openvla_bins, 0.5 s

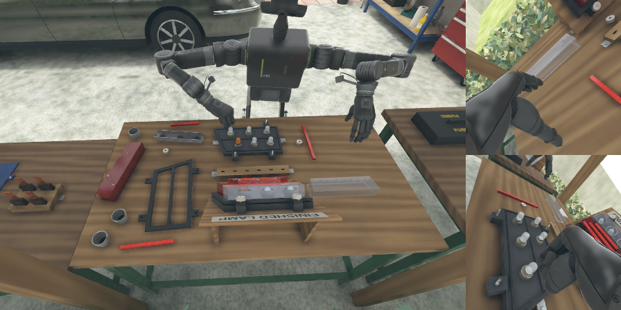R -13 -138 1011, 27 66 70, 85 19 -50, 0, tips 21 44 81, 17 48 125, 6 44 74, -10 41 66, -22 38 60. L 475 -106 918, 0 63 78, 11 -77 63, 96, tips 15 12 123, 21 -106 124, 4 -106 125, -13 -107 122, -28 -104 102. Base. Camera 783, -1 -63 -77

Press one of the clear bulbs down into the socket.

128 138 143 129 128 126 0 128 128 128 128 128 128 128 128 128 128 128 128 128 128 128 128 128 128 128 128 128 255 128 128 128 128 128 128 128 128 128 128 128 128 128 128 128 128 128 128
